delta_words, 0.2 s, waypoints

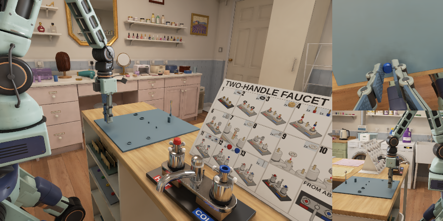R -254 309 810, 1 100 0, 64 0 -77, 17. Base. Camera 362, 1 31 95, 100 -3 0

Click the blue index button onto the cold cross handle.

R right 17 up 21 near 21 tipaway 0 close 10 B500500500
